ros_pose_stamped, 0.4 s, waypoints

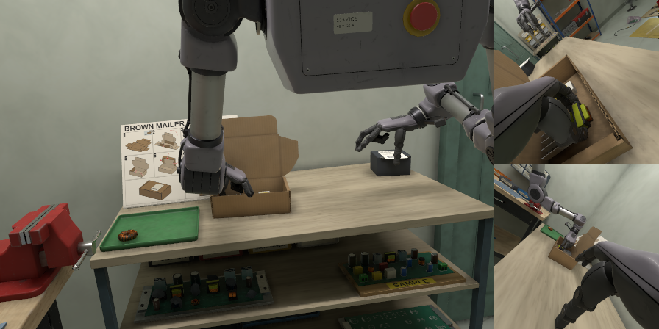R 459 -191 998, 6 41 -91, 14 90 41, 96, tips 15 -12 123, 26 106 124, 5 106 126, -11 40 66, -27 38 60. L 466 242 872, 0 0 -100, 1 100 0, 37, tips 15 -22 124, 23 -76 125, 5 -71 125, -12 -43 56, -28 -40 51. Base. Camera -587 179 1268, 97 2 -25, 0 -100 -8
right_pose: {position: {x: 0.4588, y: -0.1914, z: 0.9982}, orientation: {x: 0.077, y: 0.975, z: 0.210, w: 0.016}}
right_gripper: {position: 0.0960}
right_thumb: {thumb_x: 0.0153, thumb_y: -0.0123, thumb_z: 0.1230}
right_index: {index_x: 0.0259, index_y: 0.1055, index_z: 0.1244}
right_middle: {middle_x: 0.0050, middle_y: 0.1060, middle_z: 0.1257}
right_ring: {ring_x: -0.0113, ring_y: 0.0403, ring_z: 0.0665}
right_little: {little_x: -0.0270, little_y: 0.0376, little_z: 0.0597}
left_pose: {position: {x: 0.4655, y: 0.2418, z: 0.8724}, orientation: {x: -0.003, y: -1.000, z: 0.001, w: 0.002}}
left_gripper: {position: 0.0370}
left_thumb: {thumb_x: 0.0147, thumb_y: -0.0215, thumb_z: 0.1242}
left_index: {index_x: 0.0231, index_y: -0.0761, index_z: 0.1254}
left_middle: {middle_x: 0.0050, middle_y: -0.0709, middle_z: 0.1246}
left_ring: {ring_x: -0.0118, ring_y: -0.0431, ring_z: 0.0560}
left_little: {little_x: -0.0277, little_y: -0.0399, little_z: 0.0505}
base: {forward: 0.0000, left: 0.0000, turn_left: 0.000}

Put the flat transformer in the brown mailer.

right_pose: {position: {x: 0.4589, y: -0.1914, z: 0.9982}, orientation: {x: 0.077, y: 0.975, z: 0.210, w: 0.016}}
right_thumb: {thumb_x: 0.0155, thumb_y: -0.0124, thumb_z: 0.1231}
right_index: {index_x: 0.0256, index_y: 0.1055, index_z: 0.1244}
right_middle: {middle_x: 0.0050, middle_y: 0.1062, middle_z: 0.1257}
right_ring: {ring_x: -0.0110, ring_y: 0.0396, ring_z: 0.0667}
right_little: {little_x: -0.0267, little_y: 0.0371, little_z: 0.0599}
left_pose: {position: {x: 0.4656, y: 0.2418, z: 0.8664}, orientation: {x: -0.003, y: -1.000, z: 0.001, w: -0.001}}
left_gripper: {position: 0.0389}
left_thumb: {thumb_x: 0.0147, thumb_y: -0.0204, thumb_z: 0.1243}
left_index: {index_x: 0.0231, index_y: -0.0771, index_z: 0.1254}
left_middle: {middle_x: 0.0050, middle_y: -0.0719, middle_z: 0.1246}
left_ring: {ring_x: -0.0117, ring_y: -0.0432, ring_z: 0.0560}
left_little: {little_x: -0.0275, little_y: -0.0400, little_z: 0.0505}
